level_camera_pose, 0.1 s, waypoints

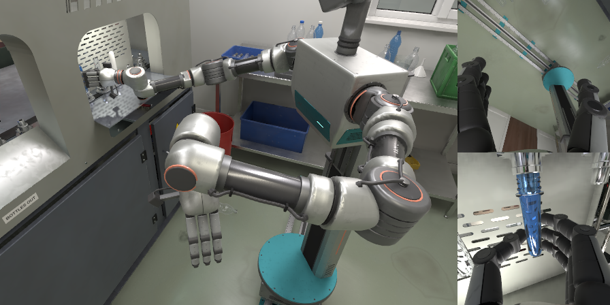R -598 486 1182, -100 0 6, -6 0 -100, 18, tips 0 -18 144, 23 17 146, 0 17 146, -23 17 146. L -46 516 418, 0 100 0, -25 0 97, 126, tips 0 76 145, 23 -74 147, 0 -74 147, -23 -74 147. Base. Camera 1712, 2 59 81, 100 -3 0
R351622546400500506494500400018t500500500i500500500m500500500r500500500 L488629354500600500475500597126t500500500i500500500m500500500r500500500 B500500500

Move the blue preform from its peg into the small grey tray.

R351616545400500506494500400004t500515494i500491497m500491497r500493498
